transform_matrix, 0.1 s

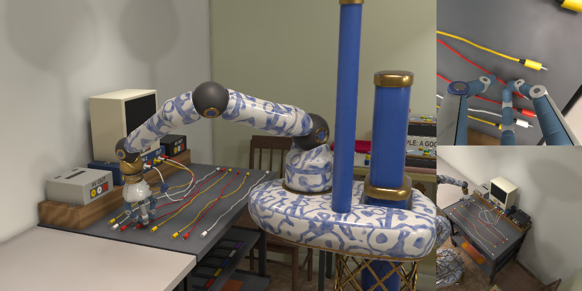R 548 169 15, -4 -17 -98, 24 95 -17, 16, tips 0 -34 147, 7 -1 144, -7 0 145. Base. Camera -211 1329 608, 38 -89 -25, -92 -39 -2
matrix: -0.970 0.242 -0.039 0.548 0.245 0.955 -0.169 0.169 -0.003 -0.173 -0.985 0.015; gripper: 0.016; thumb: 0.000 -0.034 0.147; index: 0.007 -0.001 0.144; middle: -0.007 0.000 0.145
base: 0.000 0.000 0.000

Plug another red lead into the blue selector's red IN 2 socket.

matrix: -0.970 0.242 -0.039 0.548 0.245 0.955 -0.169 0.169 -0.003 -0.174 -0.985 0.025; gripper: 0.013; thumb: 0.000 -0.034 0.146; index: -0.004 -0.001 0.139; middle: 0.005 -0.001 0.139
